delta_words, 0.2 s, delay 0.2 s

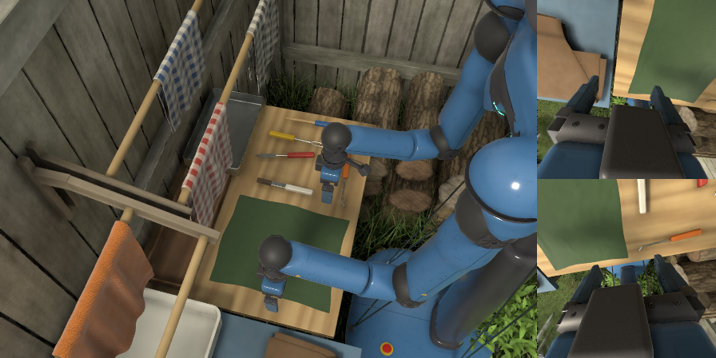R 119 1241 754, 0 100 0, 28 0 96, 94. L -35 1241 447, 0 100 0, 28 0 96, 94. Base. Camera 1423, -4 85 53, 100 5 0

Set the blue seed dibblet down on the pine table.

R left 1 down 10 near 1 tipaway 0 L left 1 down 11 near 1 B500500500
